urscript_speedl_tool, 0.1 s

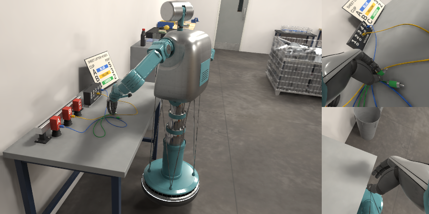R 83 653 2134, -43 77 -48, 31 62 72, 31, tips 15 24 124, 21 70 125, 4 69 125. L -273 758 1528, 1 100 1, 61 0 -79, 6, tips 14 -30 125, 22 -53 125, 3 -50 126. Base. Camera 1615, 3 42 91, 100 -6 0

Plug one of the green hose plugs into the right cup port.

speedl(in_tool([0.000, 0.000, 0.000, 0.00, 0.00, 0.00]), a=5) # right
rq_move(174) # right
set_thumb([0.000, 0.000, 0.000]) # right
set_index([0.000, 0.000, 0.000]) # right
set_middle([0.000, 0.000, 0.000]) # right
speedl(in_tool([-0.044, -0.020, -0.059, 0.04, 0.34, -1.28]), a=5) # left
rq_move(255) # left
set_thumb([0.000, 0.000, 0.000]) # left
set_index([0.000, 0.000, 0.000]) # left
set_middle([0.000, 0.000, 0.000]) # left
set_base([0.000, 0.000, 0.00])
